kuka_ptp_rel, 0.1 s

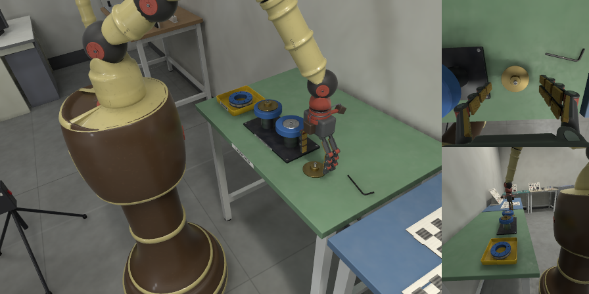R joints 24 59 -5 97 0 28 140, 614 -258 49, 0 0 -100, 28 -96 0, 112. Torso joints 384. Base. Camera 220 -1014 782, 9 78 -62, 97 -20 -11

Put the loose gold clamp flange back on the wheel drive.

PTP_REL {A1 -0.10, A2 0.56, A3 0.19, A4 -0.43, A5 -0.51, A6 -0.28, A7 0.51}
GRIP(71.7)
